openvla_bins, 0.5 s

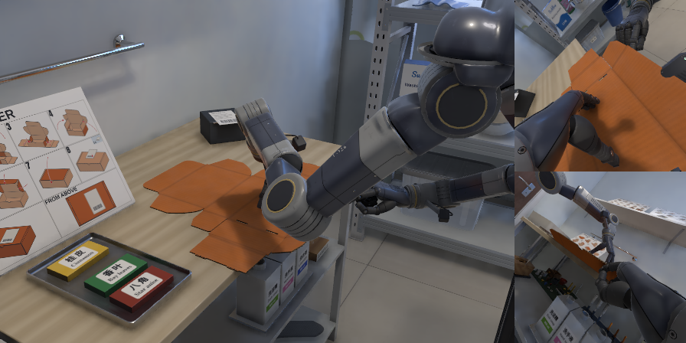R 247 110 1281, -78 59 21, -62 -68 -39, 0, tips 33 78 94, 28 106 123, 5 40 64, -10 38 59, -22 37 55. L 40 63 1232, -12 95 30, -53 19 -83, 96, tips 15 12 123, 21 -106 124, 4 -103 124, -13 -107 122, -28 -104 102. Base. Camera 1372, 2 -90 -43

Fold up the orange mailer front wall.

89 92 136 129 136 112 0 128 128 128 128 127 128 128 128 128 128 128 128 128 128 128 128 128 128 128 128 128 255 128 128 128 128 128 128 128 126 128 128 128 128 128 128 128 128 128 128
